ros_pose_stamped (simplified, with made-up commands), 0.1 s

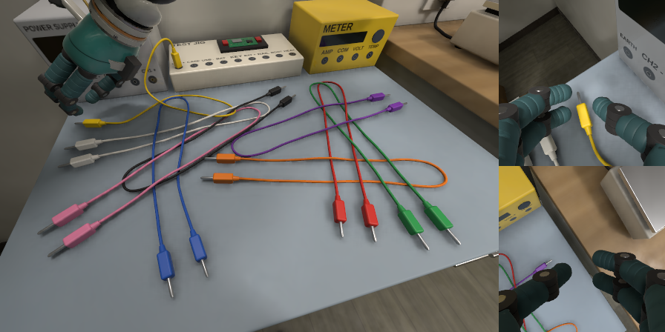R 451 -420 232, 15 -32 -94, -51 -84 20, 18, tips 0 -18 145, 12 18 147, -12 17 147. L 520 171 50, 18 72 -67, 81 -49 -31, 19, tips 0 19 145, 12 -17 147, -12 -17 147. Base. Head -15 52. Camera 181 -19 236, 59 -15 -79, -25 -97 0
right_pose: {position: {x: 0.4512, y: -0.4199, z: 0.2321}, orientation: {x: 0.951, y: -0.251, z: 0.114, w: 0.137}}
right_gripper: {position: 0.0185}
right_thumb: {thumb_x: 0.0000, thumb_y: -0.0180, thumb_z: 0.1452}
right_index: {index_x: 0.0115, index_y: 0.0177, index_z: 0.1465}
right_middle: {middle_x: -0.0115, middle_y: 0.0173, middle_z: 0.1467}
left_pose: {position: {x: 0.5201, y: 0.1709, z: 0.0495}, orientation: {x: -0.826, y: -0.394, z: -0.256, w: 0.312}}
left_gripper: {position: 0.0187}
left_thumb: {thumb_x: 0.0000, thumb_y: 0.0186, thumb_z: 0.1454}
left_index: {index_x: 0.0115, index_y: -0.0172, index_z: 0.1467}
left_middle: {middle_x: -0.0115, middle_y: -0.0172, middle_z: 0.1467}
base: {forward: 0.0000, left: 0.0000, turn_left: 0.000}
head: {pan: -0.254, tilt: 0.913}

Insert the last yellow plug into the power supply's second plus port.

right_pose: {position: {x: 0.4513, y: -0.4199, z: 0.2320}, orientation: {x: 0.951, y: -0.252, z: 0.114, w: 0.137}}
right_gripper: {position: 0.0183}
right_index: {index_x: 0.0115, index_y: 0.0178, index_z: 0.1469}
right_middle: {middle_x: -0.0115, middle_y: 0.0179, middle_z: 0.1463}
left_pose: {position: {x: 0.5188, y: 0.1703, z: 0.0438}, orientation: {x: -0.826, y: -0.394, z: -0.256, w: 0.312}}
left_gripper: {position: 0.0192}
left_thumb: {thumb_x: 0.0000, thumb_y: 0.0185, thumb_z: 0.1449}
left_index: {index_x: 0.0115, index_y: -0.0175, index_z: 0.1468}
left_middle: {middle_x: -0.0115, middle_y: -0.0175, middle_z: 0.1468}
base: {forward: -0.0002, left: -0.0002, turn_left: 0.000}
head: {pan: -0.251, tilt: 0.912}
